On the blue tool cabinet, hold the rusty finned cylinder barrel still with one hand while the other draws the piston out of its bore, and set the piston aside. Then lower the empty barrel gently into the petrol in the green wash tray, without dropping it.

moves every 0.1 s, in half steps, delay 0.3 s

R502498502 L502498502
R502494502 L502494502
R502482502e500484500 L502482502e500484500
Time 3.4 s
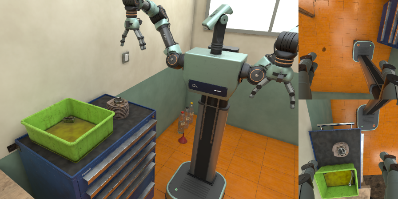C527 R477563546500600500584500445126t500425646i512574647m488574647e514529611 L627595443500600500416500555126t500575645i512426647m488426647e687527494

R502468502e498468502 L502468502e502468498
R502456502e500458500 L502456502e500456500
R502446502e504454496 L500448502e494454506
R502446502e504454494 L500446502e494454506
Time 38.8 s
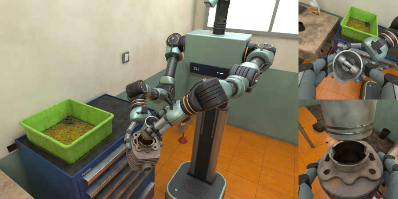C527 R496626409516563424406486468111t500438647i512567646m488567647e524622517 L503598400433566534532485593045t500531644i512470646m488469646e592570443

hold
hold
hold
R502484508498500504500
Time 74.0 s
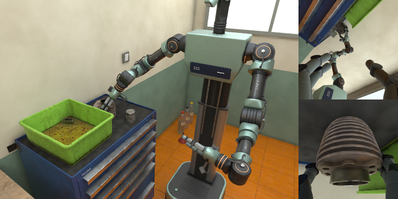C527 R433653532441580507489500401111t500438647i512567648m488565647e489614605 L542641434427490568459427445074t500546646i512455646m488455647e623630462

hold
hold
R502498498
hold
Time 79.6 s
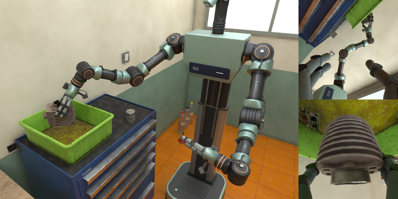C527 R388631481441578482530500405111t500438646i512567648m488566647e481608543 L542641433427490568459427445074t500546646i512455646m488455647e623630463

R510512502
R510510504
R510510504
R510506502
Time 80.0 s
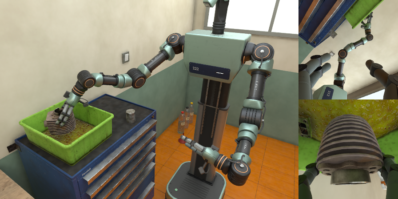C527 R388639478440578481530500405111t500438646i512567648m488566647e482610542 L542642433427490568459427445074t500546646i512455646m488455647e623630463

R510502502
R510498502
R510494502
R510492502
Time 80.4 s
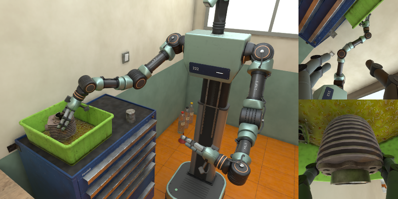C527 R388645478440577481530500405111t500438646i512567648m488566647e483612543 L542642434427490568459427445074t500546646i512455646m488455647e623630463

R510492502
R510494502
R510492502
R510492502
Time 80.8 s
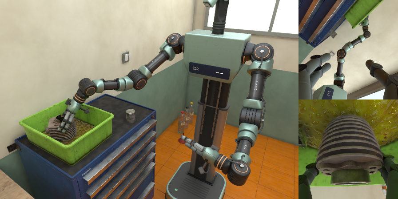C527 R388648478440577481530500405111t500438646i512567648m488566647e484612543 L542641433427490568459427445074t500546646i512455646m488455647e623630463

R510490502
hold
R510484504
hold
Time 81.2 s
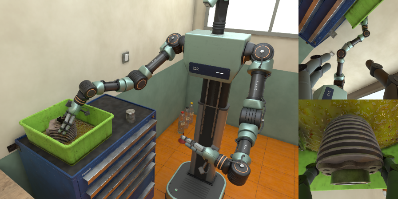C527 R388651478440577481530500405111t500438646i512567648m488566647e484613543 L542642433427490568459427445074t500546646i512455646m488455647e623630463

hold
hold
R508484502
R508486502
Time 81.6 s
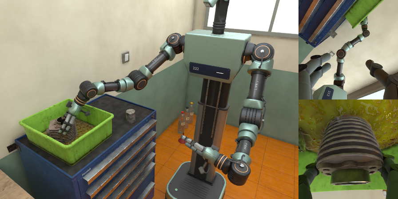C527 R388651478439577481530500405111t500438646i512567648m488566647e484613543 L542641433427490568459427445074t500546646i512455646m488455647e623630462

R508488502
R510490502
hold
hold
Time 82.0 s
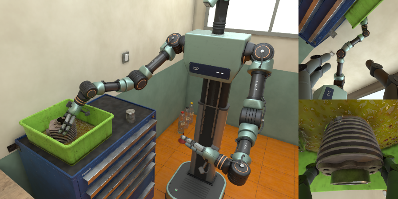C527 R388651478439577481530500405111t500438646i512567648m488566647e484613543 L542641434427490568459427445074t500546646i512455646m488455647e623630462

R506500500t500534500i500473504m500471502
Rt500506501i500495501m500495501
Rt500499500i500501500m500501500
Rt500498500i500502500m500502500
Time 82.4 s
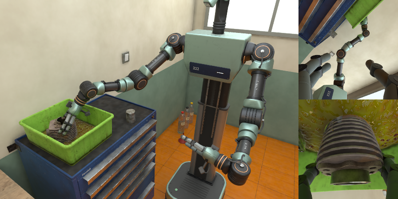C527 R388651479439577481530500405111t500438646i512567648m488566647e484613543 L542641434427490568459427445074t500546646i512455646m488455647e623630462

Rt500498501i500502501m500503501
Rt500494501i500502501m500506501
Rt500491500i500502500m500505500
Rt500491499i500502500
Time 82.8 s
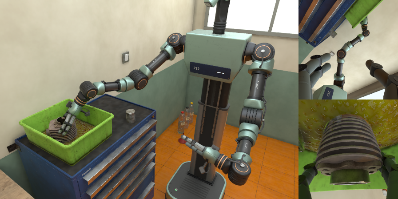C527 R388651478439576480530500405118t500434645i512570647m488568646e484613542 L542641434427490568459427445074t500546646i512455646m488455647e623630462

Ri500502499
Rt500499500
R504494504t500502501
R504484502t500502500
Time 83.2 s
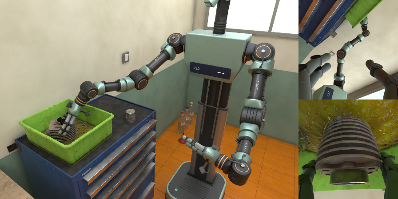C527 R388652478439577480530500405126t500424645i512574647m488574647e484613542 L542641434427489568459427445074t500546646i512455646m488455647e623630462

R502470502
R502454502i500499500
R502438502
R504424502
